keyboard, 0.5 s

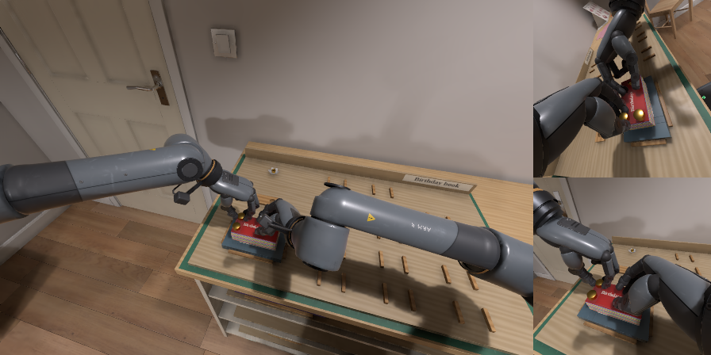R -12 466 325, -59 79 16, 26 0 96, 14, tips 17 32 124, 25 62 124, 6 62 125, -13 40 66. L -67 472 362, 0 100 0, -100 0 -8, 11, tips 15 -32 124, 25 -60 125, 6 -59 124, -13 -40 62. Base. Camera 559, 0 68 73, 100 0 0

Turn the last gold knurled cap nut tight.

L> r1 e36 x10 thumb -3 20 7 index 1 -9 3 middle 0 -7 3 ring 0 0 -1
